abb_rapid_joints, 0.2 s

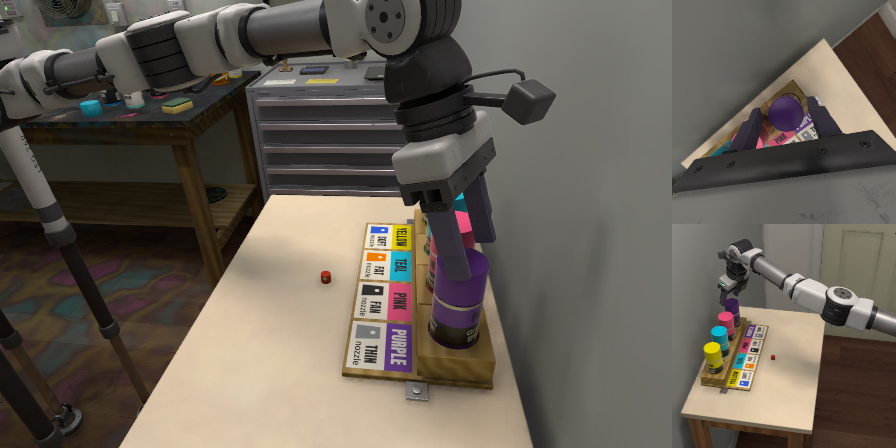R joints 13 100 93 33 85 77 -7, 907 -399 1008, 27 -22 -94, -63 -77 0, 62. Torso joints 626. Camera 766 -722 1248, 3 85 -52, 100 -6 -6
MoveAbsJ [13.4,100.2,92.8,32.7,84.6,77.2,-7.2], vmax, fine, tool0;
g_MoveTo 62.1;
Set_torso [626.4];

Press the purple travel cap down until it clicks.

MoveAbsJ [13.6,100.3,92.8,32.5,84.5,77.3,-7.1], vmax, fine, tool0;
